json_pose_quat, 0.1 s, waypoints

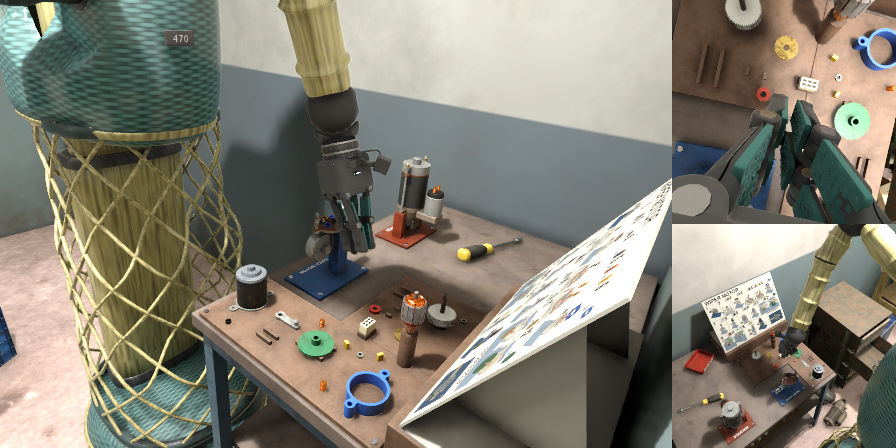R 621 60 147, 35 -2 -94, -6 -100 0, 7. Base. Camera 1003 -466 490, -57 69 -43, 75 66 6
{"arm": {"position": [0.621, 0.060, 0.147], "rotation": [0.005, 0.984, -0.027, 0.177], "gripper": 0.007}, "base": [0.000, 0.000, 0.000]}

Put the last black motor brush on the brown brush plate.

{"arm": {"position": [0.525, 0.109, 0.197], "rotation": [0.001, 0.985, -0.004, 0.174], "gripper": 0.000}}
